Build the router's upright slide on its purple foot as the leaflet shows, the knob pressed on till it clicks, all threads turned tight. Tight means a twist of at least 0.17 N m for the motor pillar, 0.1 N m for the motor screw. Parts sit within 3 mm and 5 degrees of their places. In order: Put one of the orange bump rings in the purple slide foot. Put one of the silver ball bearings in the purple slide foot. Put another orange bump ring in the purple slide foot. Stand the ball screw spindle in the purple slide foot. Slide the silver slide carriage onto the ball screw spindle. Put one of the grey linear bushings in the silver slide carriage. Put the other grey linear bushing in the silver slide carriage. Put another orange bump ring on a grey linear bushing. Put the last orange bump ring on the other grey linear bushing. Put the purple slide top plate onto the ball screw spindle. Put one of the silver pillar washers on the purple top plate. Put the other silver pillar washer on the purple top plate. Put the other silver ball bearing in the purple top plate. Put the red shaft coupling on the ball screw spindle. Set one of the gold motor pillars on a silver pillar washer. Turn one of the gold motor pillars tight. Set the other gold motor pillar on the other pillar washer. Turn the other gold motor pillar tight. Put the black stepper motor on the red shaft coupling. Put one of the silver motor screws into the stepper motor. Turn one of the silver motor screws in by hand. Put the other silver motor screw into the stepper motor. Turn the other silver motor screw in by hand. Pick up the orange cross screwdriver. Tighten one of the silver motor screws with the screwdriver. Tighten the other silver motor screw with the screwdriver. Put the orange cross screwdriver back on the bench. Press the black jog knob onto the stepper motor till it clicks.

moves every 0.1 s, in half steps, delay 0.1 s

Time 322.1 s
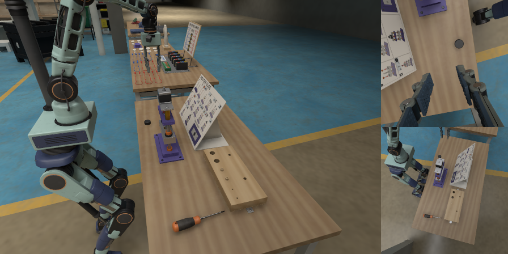C532 R451585548500600500405500470044e402495477

B495529500
B495527500
B496524500
B497519500
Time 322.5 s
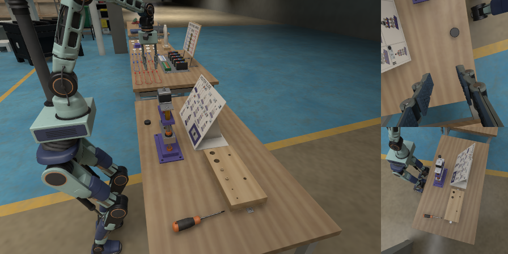C532 R445585560500600500404500470044e396495489

B498515500
B498511500
B499507500
hold
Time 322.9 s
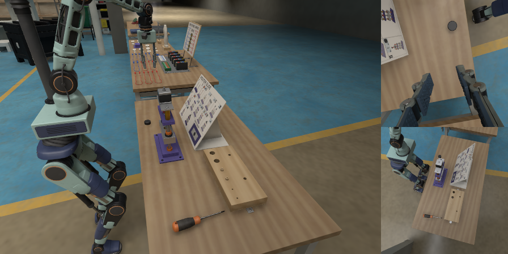C532 R443585566500600500405500470044e393495496

R501500498
hold
hold
hold
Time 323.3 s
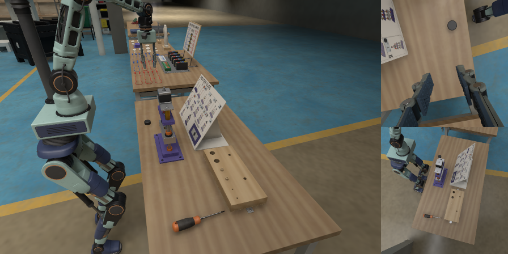C532 R443585566500600500404500470044e393495496

R500504475
R498508446
R496516420
R495524406
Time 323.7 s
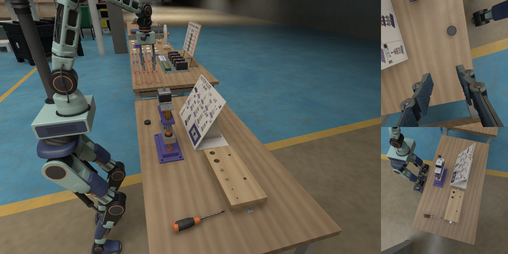C532 R443586558500600501405500470044e390493493

R495528397
R495528394
R494530396
R495532397
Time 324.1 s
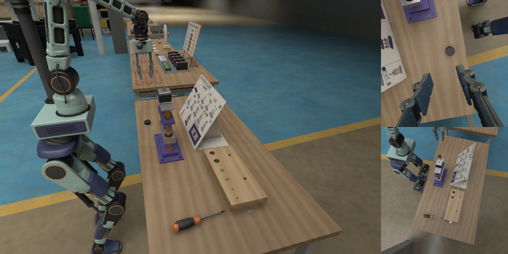C532 R441592536500600501405501470044e378490486

R495532397
R495530397
R496530400
R497532398
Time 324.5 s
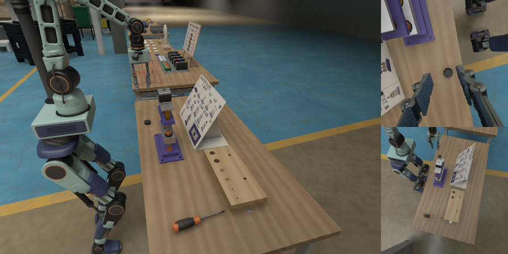C532 R440598516500600501405501470044e369488482

R500532397
R503532396
R506534398497492496500
R509534397498484495500
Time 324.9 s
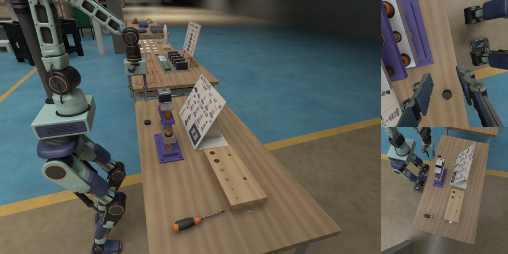C532 R440606491501600501405501470044e367488480

R512534397498476492500
R513534398499472490500
R519532401498468487500
R521532400496466486500
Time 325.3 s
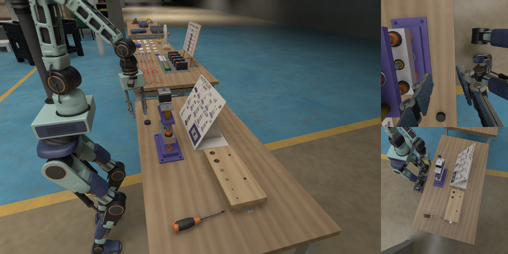C532 R443614469507600502412507453044e370488478

R526532400494462485500
R530534400495460484500
R533534399494458483500
R536534401492458482500
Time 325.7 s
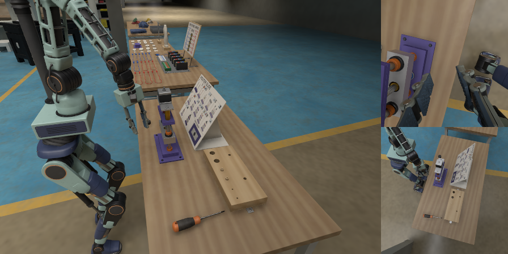C532 R448621447517598503430514430044e379490473

R539532405490456481500
R542532404488456480500
R545532406488456480500e530528414
R549532408487456479500
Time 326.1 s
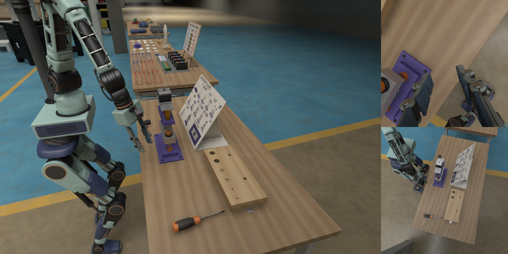C532 R456628426529596504458516411044e390494461

R551532407485456478500
R552530410485458478500
R556530412484460480500
R557530410482460479500
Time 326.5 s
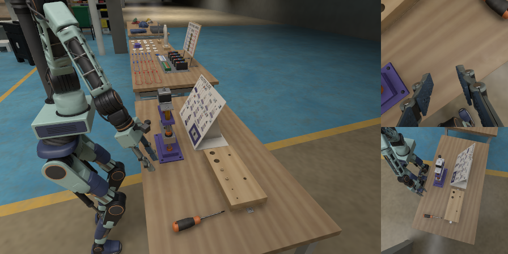C532 R466635405541591505491510401044e393503439

R557530413482462479500
R557530410483466481500
R558532411483470481500
R557532413482472483500
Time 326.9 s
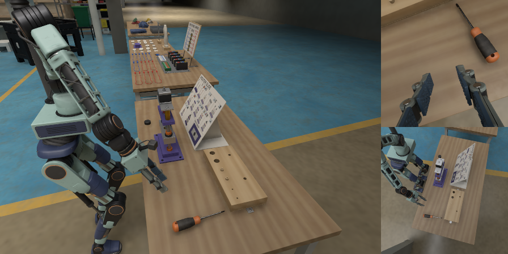C532 R477642386551586506518497402044e393517420

R557534413484474484500
R556532419485478485500
R547530432488484489500
R537520454492490493500
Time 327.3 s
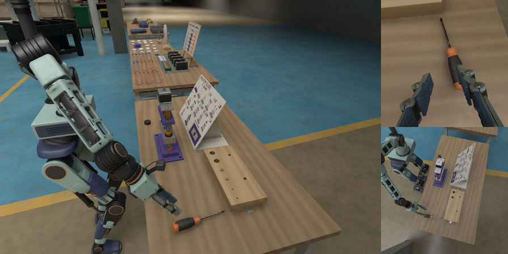C532 R488650367558581507535484408044e395535406

R523510479
R510502494497500496500
hold
hold
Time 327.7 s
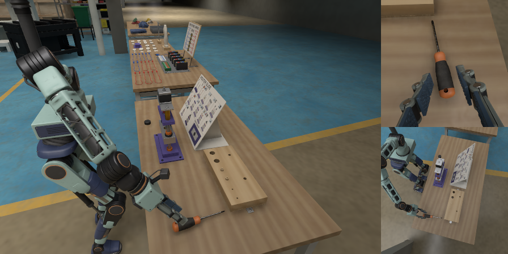C532 R491652363559580507537480409044e397542403

R504510505
R507524508500502500500
R509538505502502501500
R505546498
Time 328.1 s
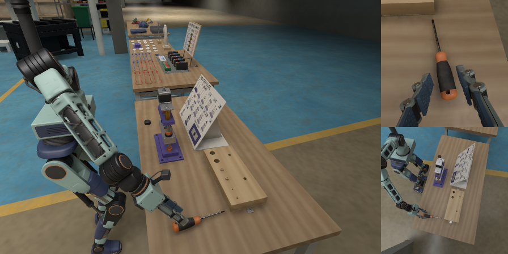C532 R492655364560580506536480409044e397543402

R504544493
R503534495
R502518497
hold
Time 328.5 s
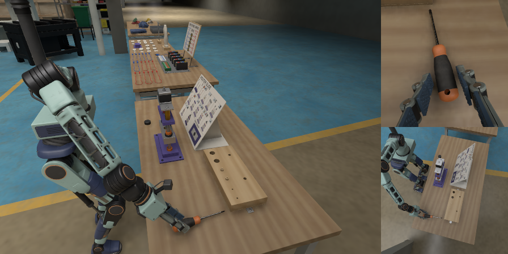C532 R493664363559580507536481409044e399551400

hold
R499502502499502502475
hold
R500500500500500500500
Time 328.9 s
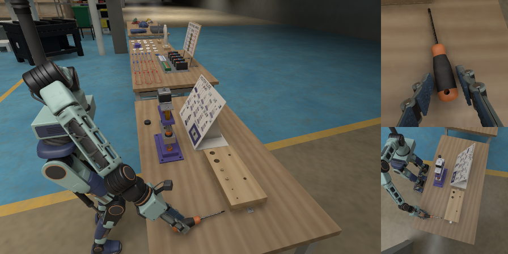C532 R493664363559581506536481409040e399551400

hold
hold
hold
hold
R500500500
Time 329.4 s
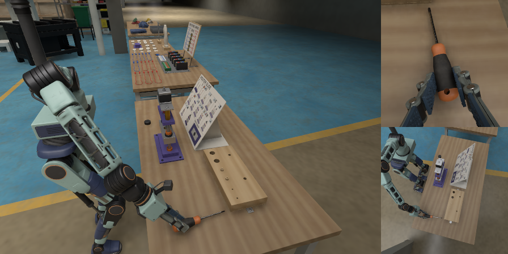C532 R493664363559581506536481409031e399551400

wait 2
R500482500
R500462500
R500440500
R500430500
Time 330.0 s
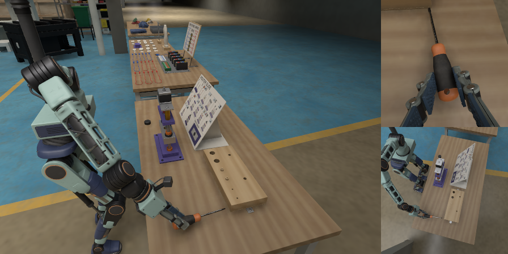C532 R493659363559580506536480409031e399548401

R500440500
R500462500e503474515
R502484501
hold
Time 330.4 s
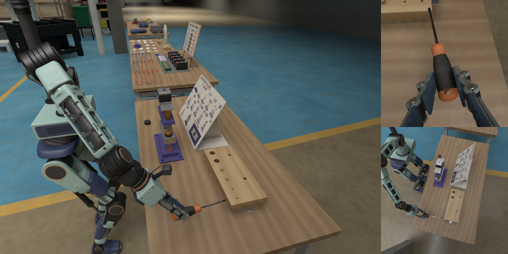C532 R493648363559580506536481409031e398540405

hold
hold
hold
R498500499
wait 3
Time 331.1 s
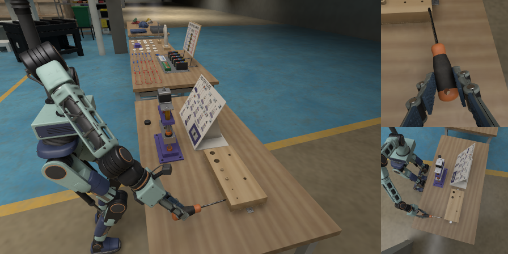C532 R493648363559580506536481409031e399539405

hold
B499503500
B499508500
R500498500 B498512500
R500498500 B498515500
B497519500
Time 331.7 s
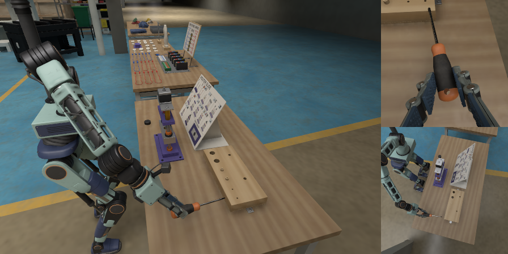C532 R492648365559580506536481409031e398539408

B496522500
B496526500
B496529501
B495531501
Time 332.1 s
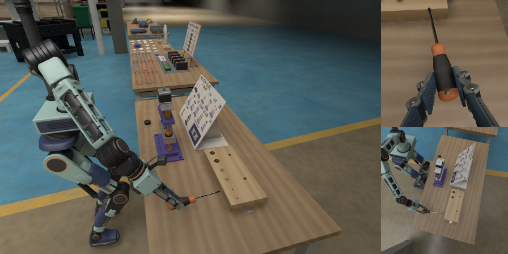C532 R488648374559580506536481409031e394539416

B494532500
B494534500
B494537500
B494538501
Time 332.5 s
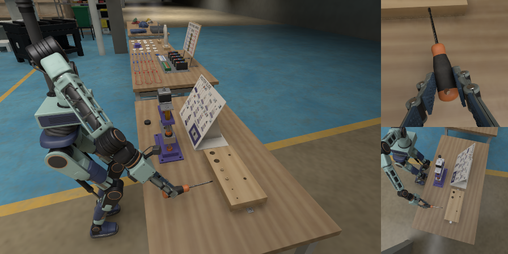C532 R482648387559580506536481409031e388539429

B494538500
B494539500
B494539500
B494538501
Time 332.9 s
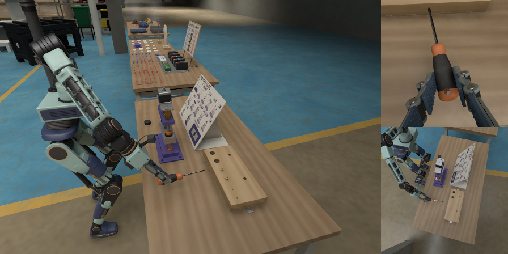C532 R475648402559580506536481409031e381539444

B494537501
B494536500
B494535500
B495532500
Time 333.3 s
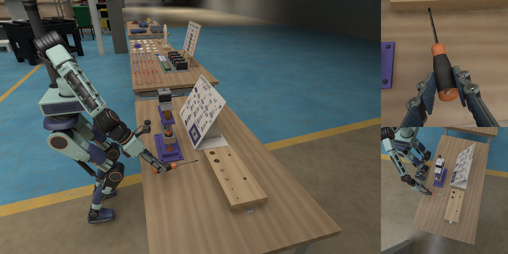C532 R469648416559580506536481409031e374539460

B495530501
B496527500
B496524500
B496521500
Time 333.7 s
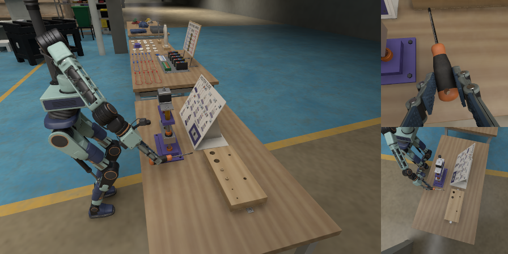C532 R463648430559580506536481409031e368539472

B497517501
B498514500
B499510500
B499506500
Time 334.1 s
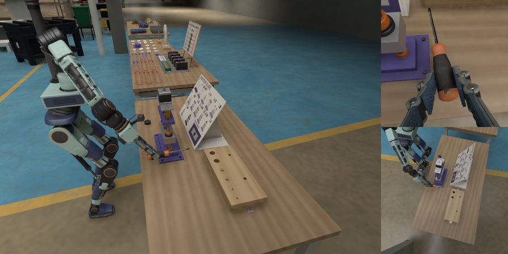C532 R460648436559580506536481409031e365539479

hold
hold
R498496499503502499500
R488478500509510500500
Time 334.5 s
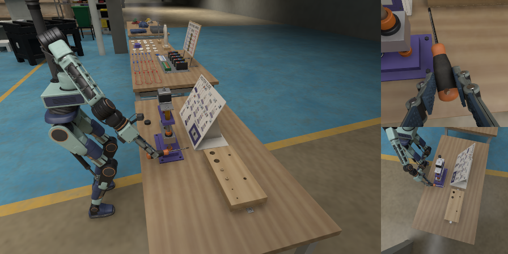C532 R459648438559580506536481409031e364539480

R481452501518520501500
R478422506531534501500
R483404509545548502500
R494398515554556505500
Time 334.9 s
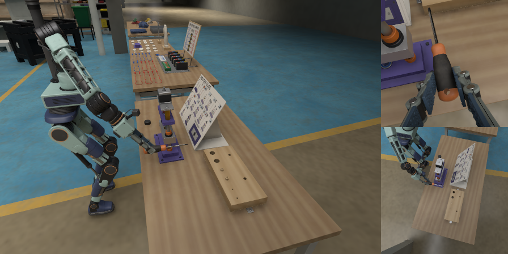C532 R456638439560579508522493403031e362532483

R503402520561558506500
R507406520562560507500
R511408517564562508500
R513414518563562510500
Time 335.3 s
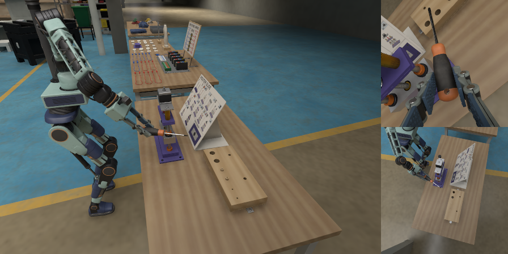C532 R455617442562577515478535409031e362522491

R514418519565560511500
R514422519564558513500
R515420518565558515500
R519422520565556515500
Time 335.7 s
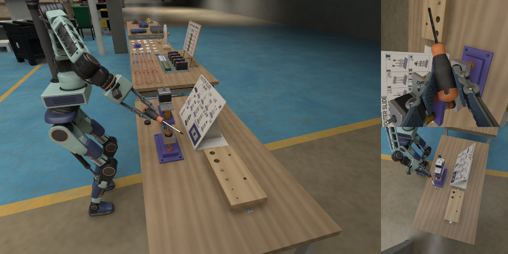C532 R458598447565573522441566453031e363517497

R519420520566558516500
R519420520565558518500
R521420521565554520500
R522414522566554521500
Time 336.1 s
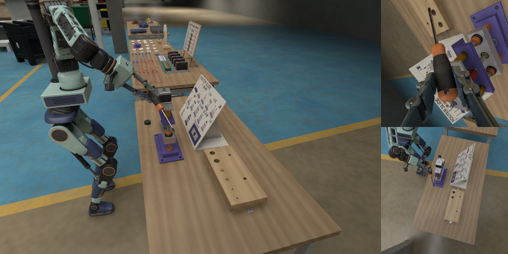C532 R462581451567569529426565515031e365515501

R525410525567554523500
R526406528564550524500
R527408529559546521500
R525430525546536516500
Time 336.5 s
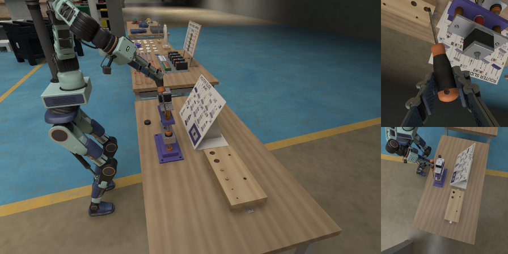C532 R467562457568565536434531569031e368515503

R523456524533524511500
R516492516523516508500
R510518508515510506500
R503520502508506502500
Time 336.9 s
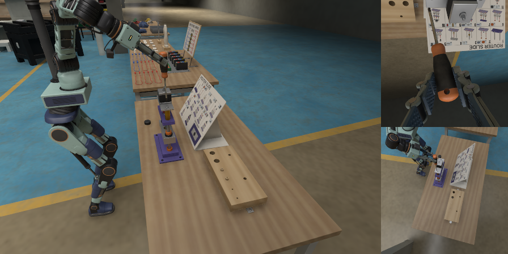C532 R472552462569562539448504585031e371515504

hold
hold
hold
R499516502499500502500
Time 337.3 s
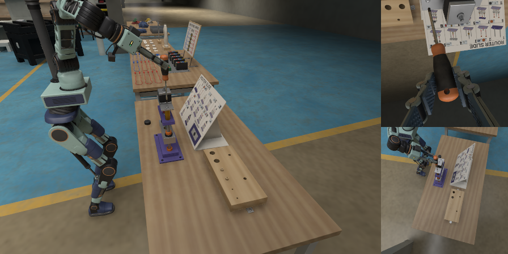C532 R472554462569561539450500587031e370515504

R501532503
R501534503
R500524500
R498510499
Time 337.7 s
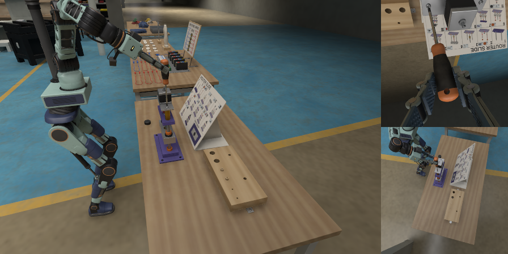C532 R472560462569561539451500587031e371515505

hold
hold
R500506500499514502500
R499506502499530502500
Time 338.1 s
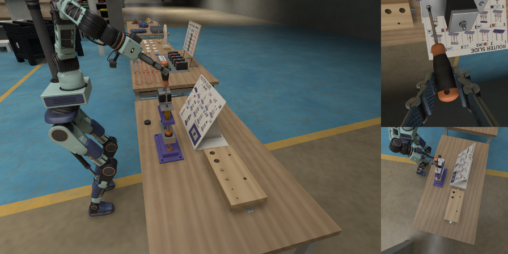C532 R472560462569561539450501587031e371515505

R498506503499540502500
R498506503499540502500
R499506502501538503500
R499506502500538504500
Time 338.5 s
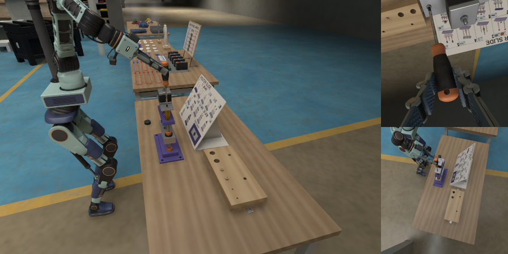C532 R472560463577560520474501597031e364504517

R499506502502538505500
R498506503501538503500
R498506503503538504500
R501506503503538504500
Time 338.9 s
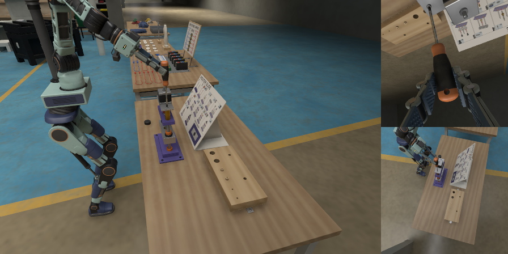C532 R472560464580560498502501600031e358497528

R501506503503538504500
R501506503503536504500
R500504500503518504500
R500498500503498504500
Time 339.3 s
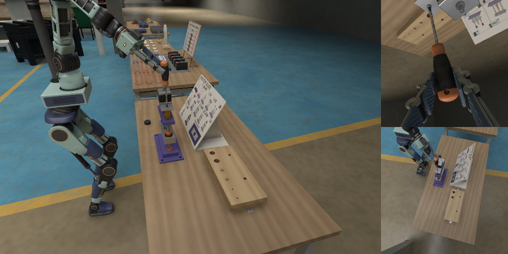C532 R472560465577560477529500596031e355494537

R499490497
R500476500
R499454502
R499448502
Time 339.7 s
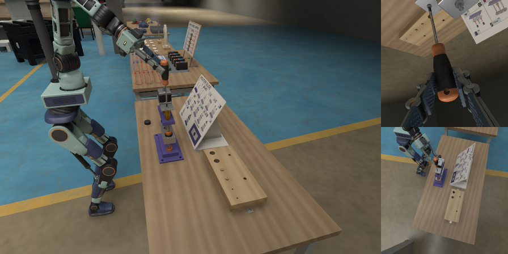C532 R472558464576561478528500596031e355494537

R500464500
hold
hold
hold
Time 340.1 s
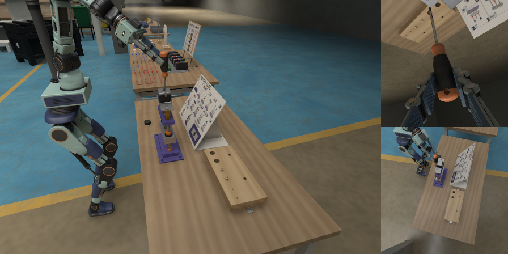C532 R472551465576562478528500596031e355493538

hold
hold
hold
R499498502
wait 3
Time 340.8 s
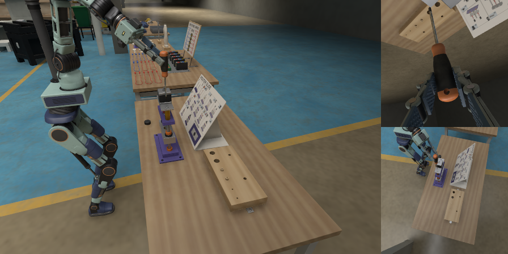C532 R472551465576561478528500596031e354493538

R483486506499492502500
R463468514498482503500
R447452521498470508500
R446448527499462511500
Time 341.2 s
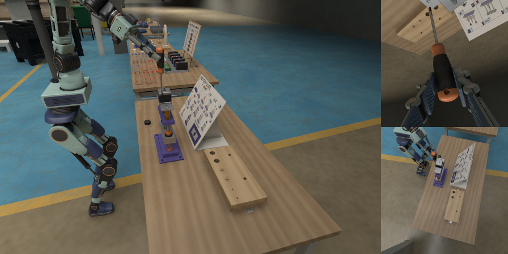C532 R468548466576562482522501598031e351492539

R453450531500458509500
R463452534501458507500
R479456538502458505500
R494464544504458505500
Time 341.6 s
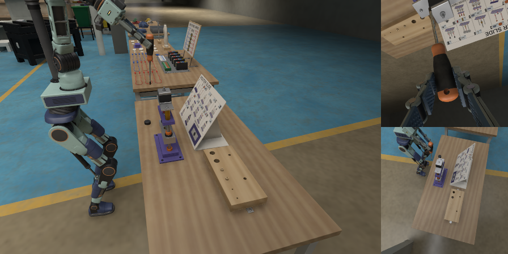C532 R457536474573568506489503599031e349492537

R511474547505456503500
R524484548503456502500
R531504547504458500500
R530520544505458498500
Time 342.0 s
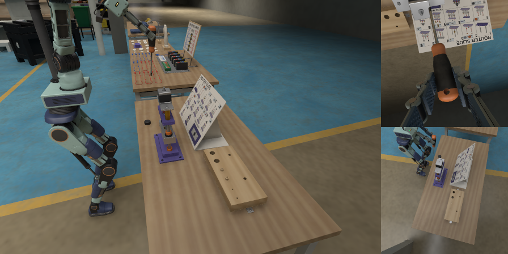C532 R460531484566569530459500591031e356496530

R524540536507458495500
R516556525506458494500
R511570517507458492500
R507576513505460491500
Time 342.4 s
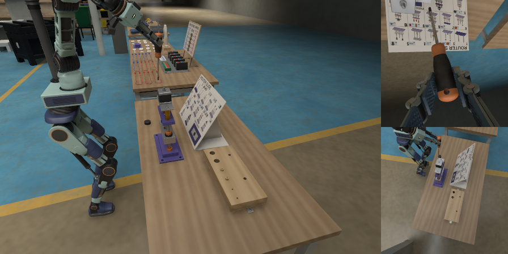C532 R465541491555566552432499574031e366503521

R505572507505470491500
R500556504503480495500
R499530502501490498500
R499510502
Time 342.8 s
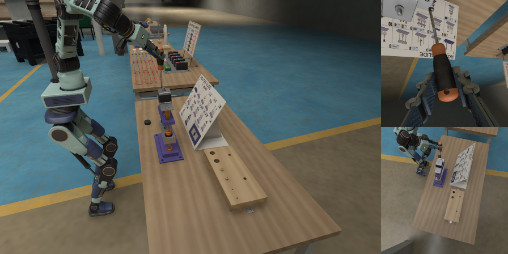C532 R465554492546562564419501558031e373511513

R499500502500500500500
hold
hold
R501516498
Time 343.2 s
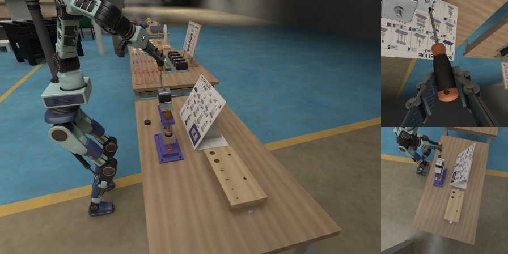C532 R465555493546562564419501558031e373512512

R500532500499500497500
R500532500
R500522500
hold
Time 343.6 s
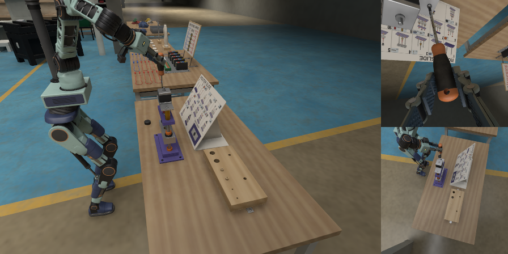C532 R465560493547561564419502558031e373511512

R501508498
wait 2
R502508501499518502500
R499508502499532502500
R498508503497538501500
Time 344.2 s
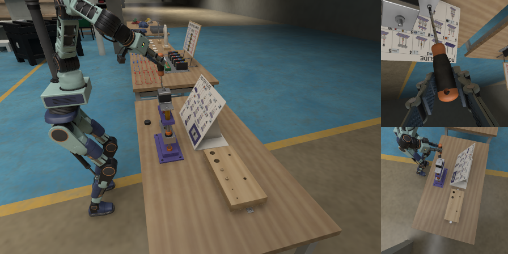C532 R465560492548561564419502559031e371509514

R499508502499538502500
R499508502501538503500
R499508502501538503500
R499508502500538504500
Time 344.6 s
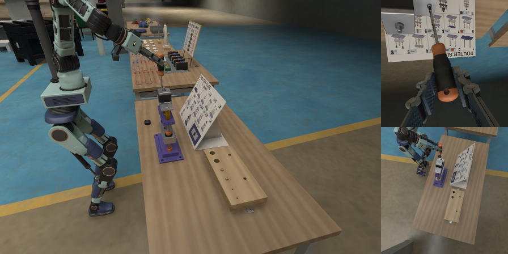C532 R465560493566560546441502581031e361499525

R499508502500538504500
R499508502500540504500
R499506502500536504500
R498504499500518504500
